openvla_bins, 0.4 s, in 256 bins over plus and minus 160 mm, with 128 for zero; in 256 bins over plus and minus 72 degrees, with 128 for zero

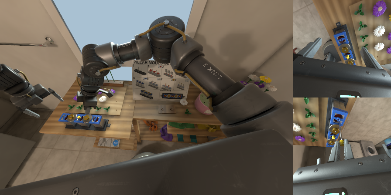R -302 62 495, -45 69 57, 44 72 -53, 12. L -515 50 517, 0 59 81, 59 -65 47, 110. Base. Head -11 54. Camera 649, 0 -59 -81

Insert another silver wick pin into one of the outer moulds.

127 131 133 127 128 128 1 128 128 128 128 128 128 255 128 128 128 128 128
